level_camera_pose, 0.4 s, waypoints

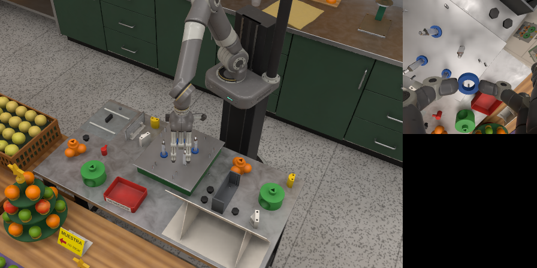R -37 1316 1227, -1 100 -2, 3 -2 -100, 30, tips 0 -30 158, 30 107 171, 0 23 160, -30 100 173. Base. Camera 1572, 3 72 70, 100 -4 0
R491829557499600498503498400030t500500500i500500500m500500500r500500500 B500500500

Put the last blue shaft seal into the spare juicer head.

R495844563500600499503499400015t500503499m500495498
